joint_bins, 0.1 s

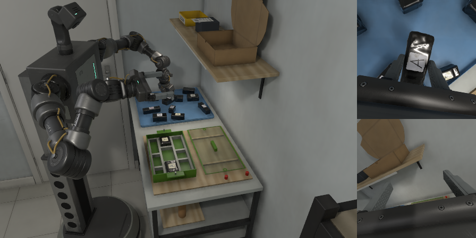R joints 73 55 -33 141 -61 -34 -41, 536 -200 1435, 84 53 -7, 50 -82 -27, 110. L joints 68 74 -96 99 -60 -27 -12, 420 586 941, 16 25 -95, 83 -56 -1, 51. Torso joints 893. Base. Camera 719 -1170 1919, -11 83 -55, 99 13 0

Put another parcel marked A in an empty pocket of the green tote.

128 128 128 128 128 128 128 255 129 123 129 137 127 124 115 98 128 128 128 128
